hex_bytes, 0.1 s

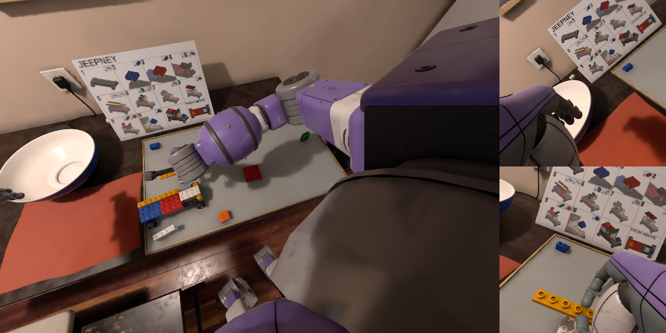R -237 500 257, -28 95 -12, -33 2 95, 4, tips 18 33 107, 18 59 108, 7 45 64, -10 42 58. L -526 364 68, 0 100 0, 19 0 -98, 96, tips 15 12 123, 21 -106 124, 4 -106 125, -13 -107 122. Base. Head -41 61. Camera 586, 0 87 48, 100 0 0

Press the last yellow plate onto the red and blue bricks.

8A37268358128037E4FF5800800800800800800800800800800800800800800800800800800000800800800800800800800800800800800800800800800800800
